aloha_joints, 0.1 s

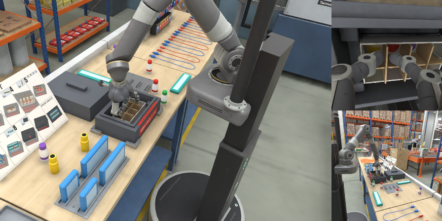R joints -47 36 -3 118 -24 37 125, 404 281 90, 4 -18 -98, 21 -96 19, 9, tips 0 -17 175, 30 99 174, 0 15 178, -30 99 175. Torso joints 905. Base. Camera -308 1117 965, 39 -69 -61, -81 -57 12
[-0.823, 0.636, -0.045, 2.054, -0.417, 0.654, 2.186, 0.06, 0.000, -0.017, 0.175, 0.030, 0.099, 0.174, 0.000, 0.015, 0.178, -0.030, 0.099, 0.175, 0.905, 0.000, 0.000, 0.000]

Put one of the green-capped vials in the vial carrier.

[-0.821, 0.587, -0.043, 2.062, -0.421, 0.702, 2.158, 0.08, 0.000, -0.019, 0.175, 0.030, 0.118, 0.163, 0.000, 0.017, 0.178, -0.030, 0.116, 0.164, 0.905, 0.000, 0.000, 0.000]
